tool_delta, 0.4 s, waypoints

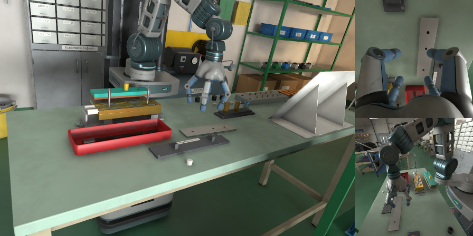R 147 304 880, 0 100 0, -23 0 -97, 92, tips 0 -55 157, 55 0 158, 0 55 157, -55 0 158. Base. Camera 404, 6 40 92, 99 -14 0

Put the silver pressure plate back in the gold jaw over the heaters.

R535525500499500504501t500500500i500500500m500500500r500500500 B500500500
